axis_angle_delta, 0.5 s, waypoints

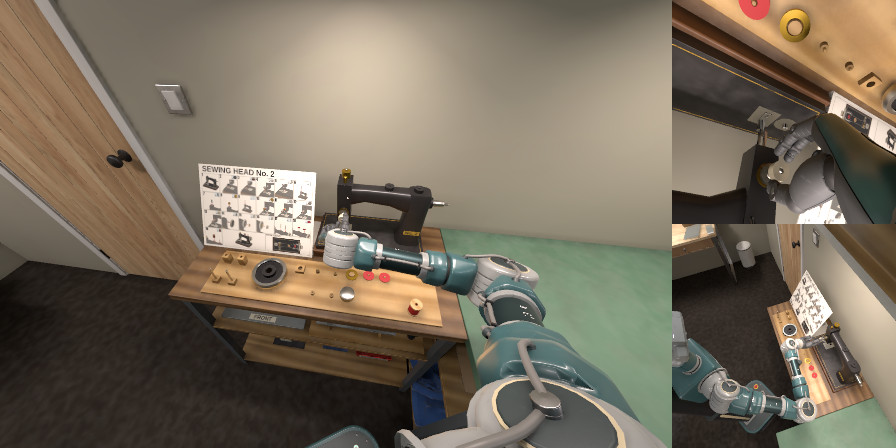R 603 -232 173, 87 -49 1, 17 28 -95, 29, tips 15 25 124, 24 69 126, 7 69 126, -10 40 63, -22 40 58. Base. Head -21 44. Camera 130 -33 653, 68 -25 -69, -35 -94 0

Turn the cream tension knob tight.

position: 0.1 0.2 0.2; rotation: -0.87 0.50 0.00 44.9; gripper: 1.8; thumb: 0.0 0.4 0.0; index: 0.0 -0.7 0.0; middle: 0.0 -0.7 0.0; ring: 0.0 0.0 0.3; little: 0.1 -0.1 0.2
base: 0.0 0.0 0.0
